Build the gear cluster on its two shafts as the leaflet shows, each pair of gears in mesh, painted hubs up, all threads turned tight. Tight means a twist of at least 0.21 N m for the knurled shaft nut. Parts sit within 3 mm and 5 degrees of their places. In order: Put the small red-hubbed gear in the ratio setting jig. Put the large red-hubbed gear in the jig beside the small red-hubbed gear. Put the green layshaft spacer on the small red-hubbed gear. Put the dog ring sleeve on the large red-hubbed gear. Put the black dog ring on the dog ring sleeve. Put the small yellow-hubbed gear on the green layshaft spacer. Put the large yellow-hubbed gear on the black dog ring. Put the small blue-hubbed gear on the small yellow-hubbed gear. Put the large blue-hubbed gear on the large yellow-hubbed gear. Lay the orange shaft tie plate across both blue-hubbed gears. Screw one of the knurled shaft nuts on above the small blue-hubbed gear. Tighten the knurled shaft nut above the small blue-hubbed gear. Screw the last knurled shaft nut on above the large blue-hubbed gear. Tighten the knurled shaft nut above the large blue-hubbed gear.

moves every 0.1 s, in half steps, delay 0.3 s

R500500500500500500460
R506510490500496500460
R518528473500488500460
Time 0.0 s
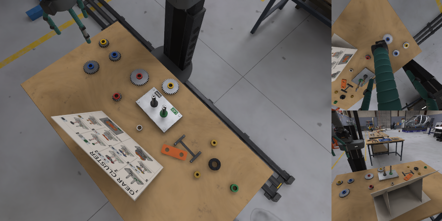C570 R422656386500600500432500574128e462569427

R533548454500480500460
R540564439500476500460
R544574435500474500460
R543580436499474501460
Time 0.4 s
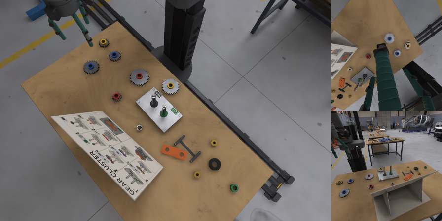C570 R426662380500600500426500568106e462571423

R540582439499476501460
R539584444497478500467
R536588447497480500500
R532590448499482501500
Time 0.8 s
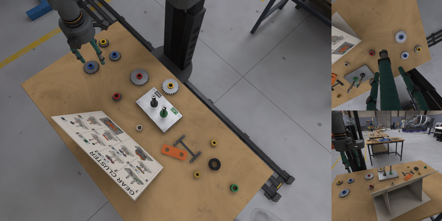C570 R435679367500600501415500552069e464579410

R530594454497486500500
R525596460497490500500
R519590469497492500500
R516576476
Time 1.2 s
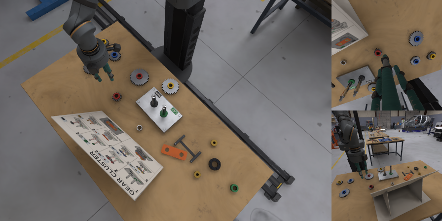C570 R443700356500600501409500540045e464591397

R509558484497498500500
R504538490
R501520496
hold
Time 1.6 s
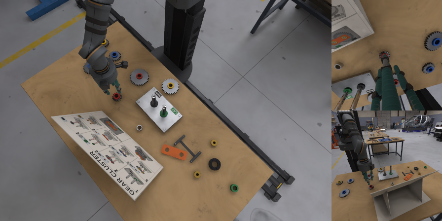C570 R446717350501600501407500537045e465603389

R500502500
hold
R499500501
hold
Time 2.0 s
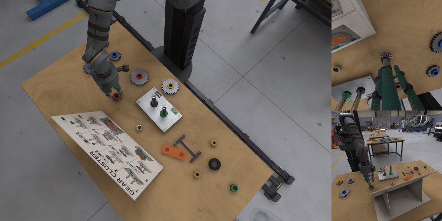C570 R447720350501600500407501537045e464605389

hold
R500502500
R500516500
R499532501
R497538500
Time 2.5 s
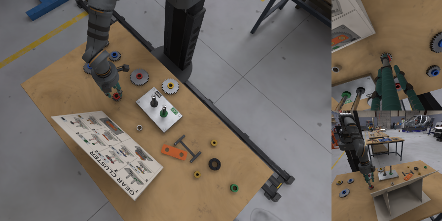C570 R447720350501600500407501537045e464605389

R497536500
R499530501
R500524500499500501478
R500514500
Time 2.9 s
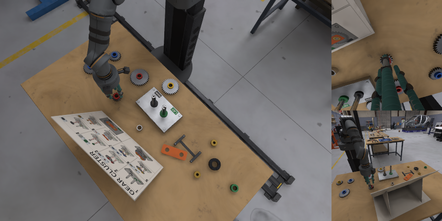C570 R446726350501600500407501537045e463611387

hold
R500500500
R500500500
hold
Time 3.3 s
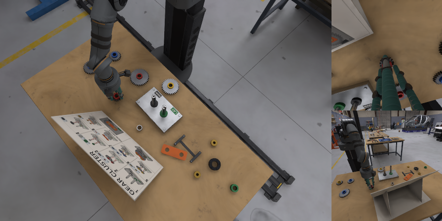C570 R446731350500600500407500537035e463613386

hold
R500478500
R500450500
R506424500
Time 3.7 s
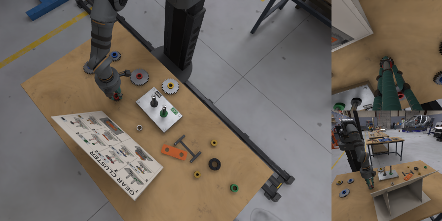C570 R446731350500600500407500537032e463613386

R513410498
R525406490503496500500
R539410483503492500500
R557420478501490499500
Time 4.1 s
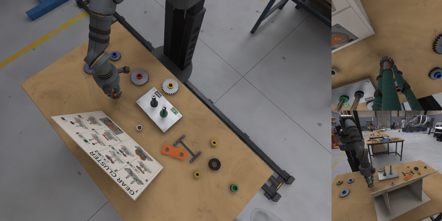C570 R447718350500600499407500537032e465601390

R571432474500488500500
R578448470501484501500
R586462466501482499500
R590474462500480500500
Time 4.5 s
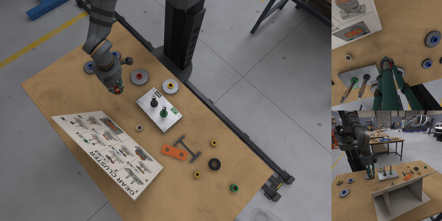C570 R456700346500600499405500531032e475591392

R593484462500480500500
R594492463500480500500
R591496463500478500500
R588498463499478499500
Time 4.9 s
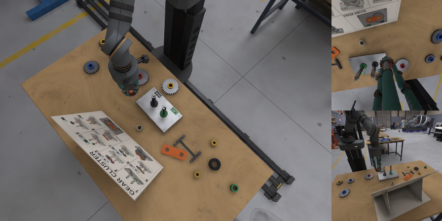C570 R475692339500600500401500517032e488590389

R586500466499480499500
R573502471500484500500
R558504477500488500500
R537508485499492499500
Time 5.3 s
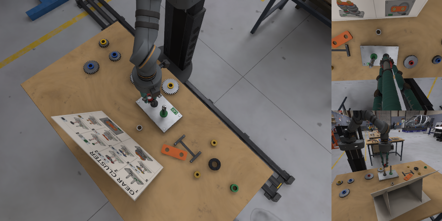C570 R496691331500600500400500501032e500594384

R518510492499494499500
R505506497
R501502499
hold
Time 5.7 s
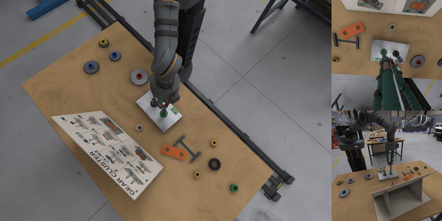C570 R507693326500600500400500493032e505598381

hold
hold
R500514503
R500528503
R501530501
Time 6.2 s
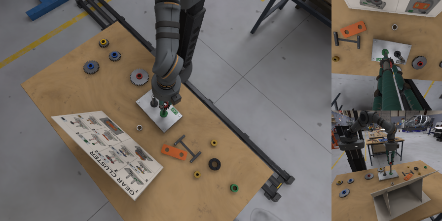C570 R507694326500600500400500492032e506599381

R500524500
R500524500
R500528500
R500540500
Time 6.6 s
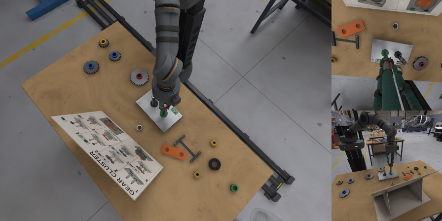C570 R507699326500600500400500492032e506601380

R500554500
R500560500
R500558500
R501550499
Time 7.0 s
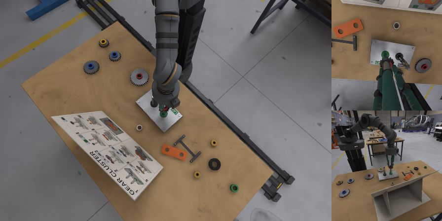C570 R507707326500600500400500492032e506607378

R500542500
R500532500
R500520500
hold
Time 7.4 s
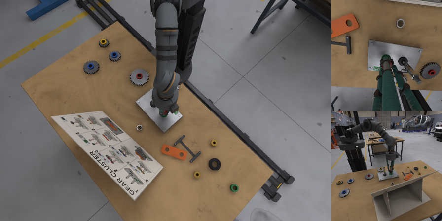C570 R507720326500600501400500492032e506614375

hold
R500502500500500500510
hold
hold
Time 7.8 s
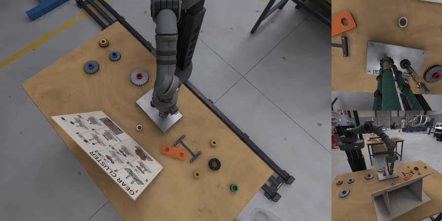C570 R507723326500600500400500492032e506616375

hold
hold
hold
R500474500
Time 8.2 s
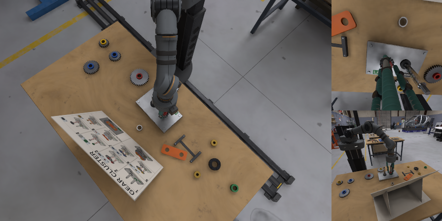C570 R507723326500600500400500492042e506616375

R500444500
R501418501
R499404504500500500504
R490402518501502501500
R478414537503504500500
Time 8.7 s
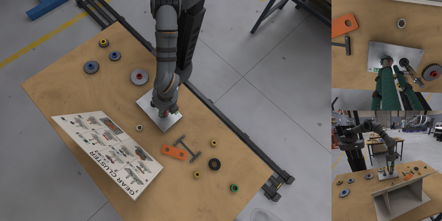C570 R507715326500600500400500492042e505608377

R461448562503508500500
R447480584503510500500
R442498593501510499500
R442502593501510499500
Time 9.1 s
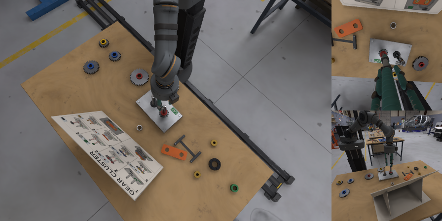C570 R504696332500600499400500494046e502592386

R445508593503510500500e469458542
R446514591503510500500
R449528588503508500500
R447542584501508501500
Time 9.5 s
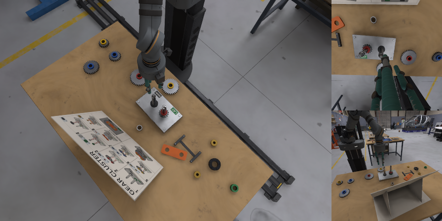C570 R491695352501600499400501502046e493580397

R453558574501508501500
R464570559503506500500
R475572540503504500500
R483564525
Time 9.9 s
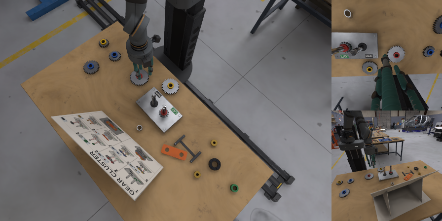C570 R480702371500600499400500509046e484578401

R492546515
R496528507
R499512504
R499504501
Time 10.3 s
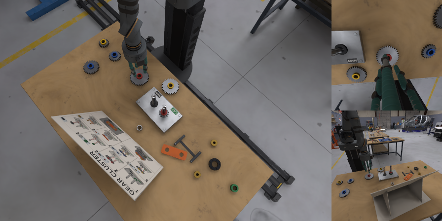C570 R475717379500600500401500511046e478587394

R500500500
hold
hold
R500516500
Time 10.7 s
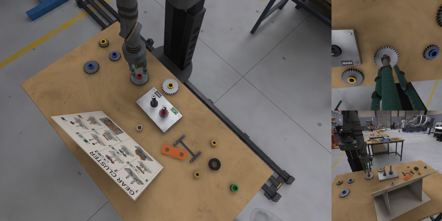C570 R474720379500600500401500511046e478589393

R499532501
R499538501
R499536499
R500528500
R500520503500500500478
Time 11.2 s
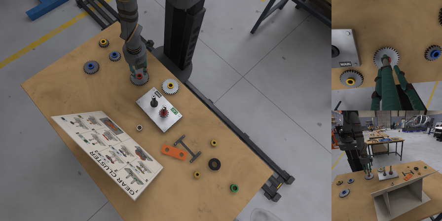C570 R474725380500600500401500511046e477594390

R500512500
R500506500
hold
R500500500
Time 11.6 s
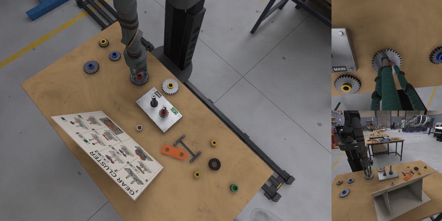C570 R474730380500600500401500511042e476598388

hold
hold
R500476500
R500448500
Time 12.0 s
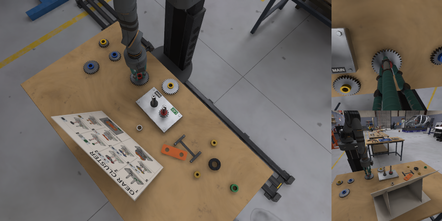C570 R474731380500600500401500511032e476598388

R501418496
R507398493
R511394478499502501500
R519400466500504500500
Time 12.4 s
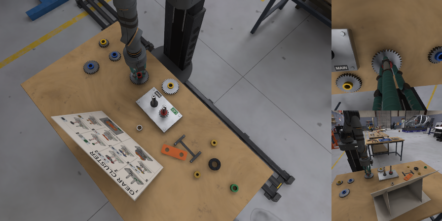C570 R474724380500600500401500511032e478589393

R527414449500508500500
R536428433499510501500
R542446420499510501500
R546464412497512500500
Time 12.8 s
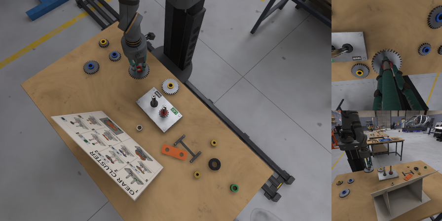C570 R477702374500600501401500513032e485576403

R547480411497512500500
R544490414497512500500
R539496425497510500500
R532500440496508499500
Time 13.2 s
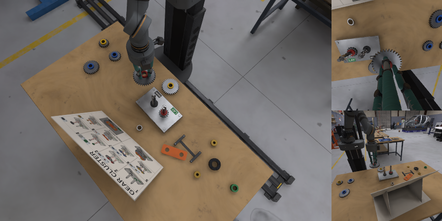C570 R487692356500600501402500522032e493579398

R522504460496506499500
R510508480
R501504493
hold
